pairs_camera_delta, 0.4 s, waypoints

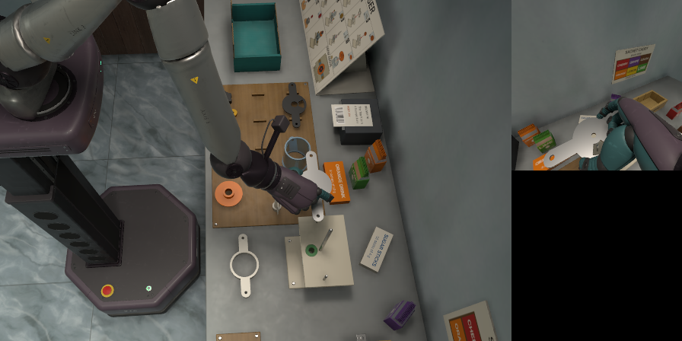R 126 31 965, 39 -2 92, 73 61 -30, 48, tips 15 5 125, 15 90 126, 6 45 63, -11 42 56, -22 42 51. Base. Camera 1163, 1 -44 -90

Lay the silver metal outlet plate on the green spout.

position x=+31 y=+92 z=-35 rotation rx=+0.0 ry=+0.1 rz=+0.5 grip=-15 thumb thumb_x=+1 thumb_y=+16 thumb_z=+0 index index_x=+1 index_y=-15 index_z=+0 middle middle_x=+0 middle_y=-1 middle_z=+0 ring ring_x=+0 ring_y=+0 ring_z=+0 little little_x=+1 little_y=-1 little_z=+1 | base forward=+0 left=+0 turn_left=+0.0
